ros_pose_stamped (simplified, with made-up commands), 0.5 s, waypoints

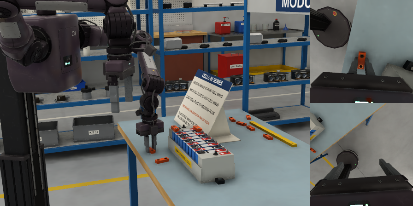R 455 -379 365, 0 0 -100, 0 -100 0, 110. L 376 203 12, 0 0 -100, 75 66 0, 19. Base. Camera 808 -1437 638, -23 94 -24, 97 23 -3
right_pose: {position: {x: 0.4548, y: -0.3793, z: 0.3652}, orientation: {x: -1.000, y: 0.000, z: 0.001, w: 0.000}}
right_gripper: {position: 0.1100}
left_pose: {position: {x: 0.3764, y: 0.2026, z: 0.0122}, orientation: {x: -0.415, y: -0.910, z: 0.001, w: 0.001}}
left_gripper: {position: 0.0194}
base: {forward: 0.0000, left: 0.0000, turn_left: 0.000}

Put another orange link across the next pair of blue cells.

right_pose: {position: {x: 0.4549, y: -0.3790, z: 0.3652}, orientation: {x: -1.000, y: 0.000, z: 0.001, w: 0.000}}
left_pose: {position: {x: 0.3874, y: 0.2006, z: 0.0582}, orientation: {x: -0.420, y: -0.907, z: 0.001, w: 0.001}}
left_gripper: {position: 0.0000}
base: {forward: 0.0001, left: 0.0001, turn_left: 0.000}
